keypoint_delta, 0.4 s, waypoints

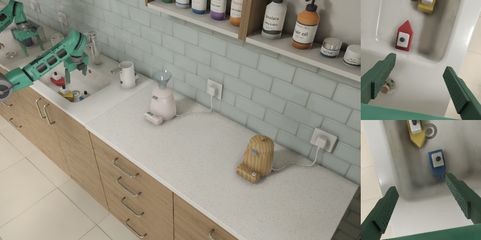R -529 876 1351, -26 94 22, 65 0 76, 86. L -833 877 1611, 19 97 -17, -66 0 -76, 86. Base. Camera 1830, 0 65 76, 100 0 0

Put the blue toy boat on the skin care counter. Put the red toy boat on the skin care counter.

R498507507516500518485500482 L508507501499500502499500502
